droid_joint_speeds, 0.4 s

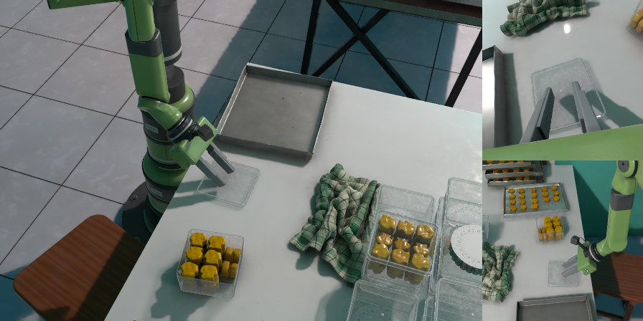R joints 8 78 108 110 57 -22, 431 87 687, 44 56 -70, 78 -62 0, 32. Camera 1239 -70 1626, -66 15 -73, 23 97 0

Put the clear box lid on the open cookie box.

[0.37, 0.02, 0.24, -0.03, 0.16, -0.33, 0.69]
